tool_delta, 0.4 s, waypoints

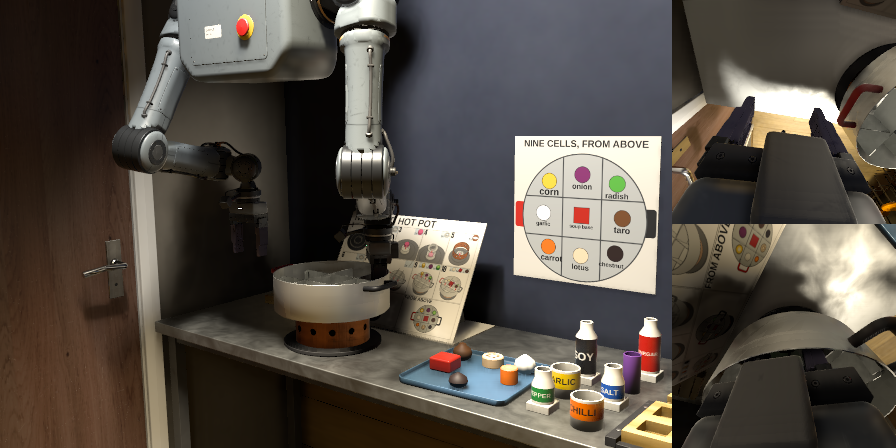R 90 418 1712, 0 100 0, 5 0 -100, 43. L -228 342 1880, 0 100 0, 74 0 -67, 80. Base. Camera 540, 0 15 99, 100 3 0

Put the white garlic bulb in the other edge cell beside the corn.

R500500474500500500510 L500500500
